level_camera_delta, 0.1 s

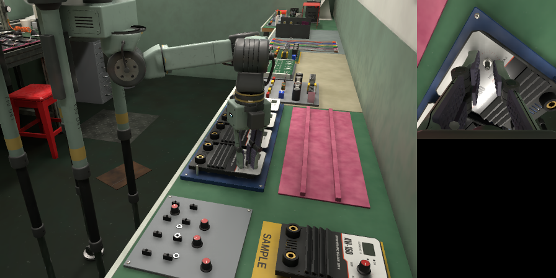R 88 411 709, 0 100 0, -95 0 -32, 17. Base. Camera 1264, 0 45 89, 100 0 0

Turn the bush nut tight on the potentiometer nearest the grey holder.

R497500498500442500500 B500500500
